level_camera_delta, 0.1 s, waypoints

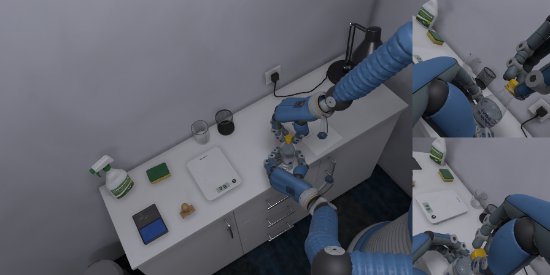R 134 1197 763, 0 100 -1, -85 0 53, 19, tips 26 52 198, 42 95 199, 10 97 198, -19 69 90. L 131 1316 754, 17 34 92, 98 0 -18, 53, tips 26 -35 197, 37 -114 200, 7 -113 200, -22 -108 194. Camera 1425, -13 83 55, 99 15 0

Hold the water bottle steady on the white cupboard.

R498501499501518500485t504534488i497484494m500486495r500500501 L500500499499500500485t500467491i499522495m500511497r500504499
